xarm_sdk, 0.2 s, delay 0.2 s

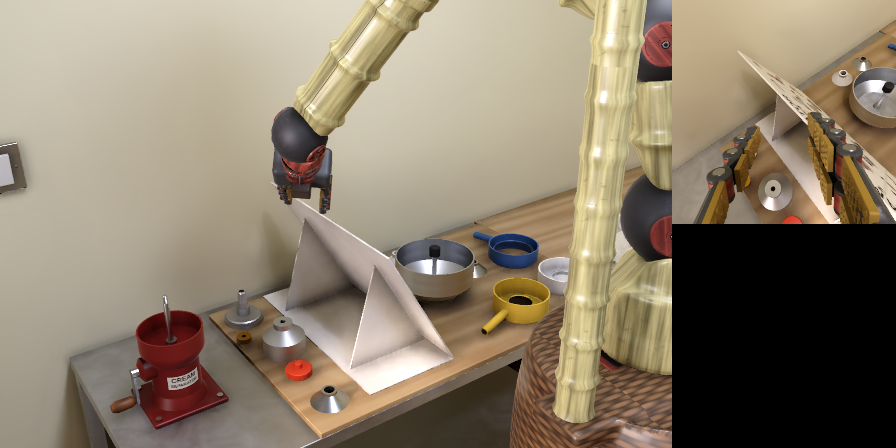R 603 264 1116, 68 -29 -67, -46 -88 -9, 50. Camera -569 737 1656, 82 -37 -43, -43 -90 -3
arm.set_servo_cartesian([603.2, 264.0, 1115.7, -172.2, -47.2, -33.5])
arm.set_gripper_position(324)

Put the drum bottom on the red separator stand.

arm.set_servo_cartesian([666.3, 317.5, 1024.1, -176.1, -48.4, -17.1])
